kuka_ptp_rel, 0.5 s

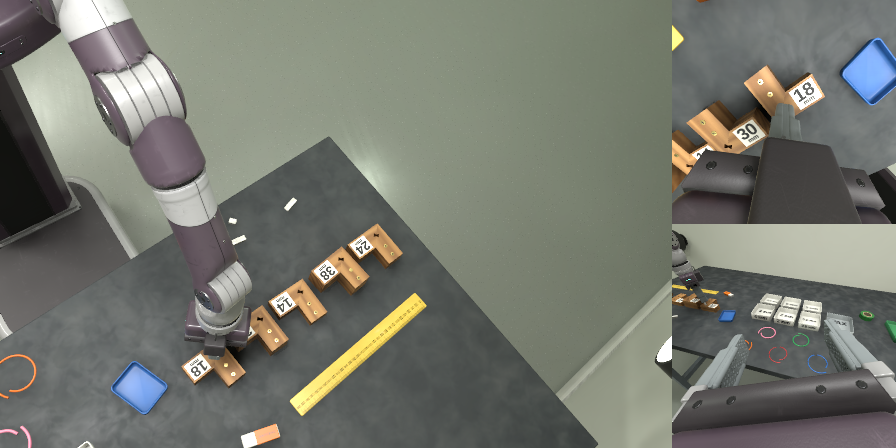R joints 82 49 41 112 -94 -72 144, 294 -329 255, 91 31 -26, 37 -90 22, 94. L joints 0 85 11 48 15 29 -51, 589 160 53, 12 -12 -98, -63 -78 2, 0. Torso joints 937. Camera 809 31 1131, -25 36 -90, 57 81 17

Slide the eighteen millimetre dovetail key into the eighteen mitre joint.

R: PTP_REL {A1 -0.10, A2 -0.01, A3 0.03, A4 0.01, A5 0.12, A6 -0.02, A7 -0.05}
L: PTP_REL {A1 -1.98, A2 12.41, A3 -9.24, A4 -12.89, A5 -10.10, A6 15.92, A7 10.08}
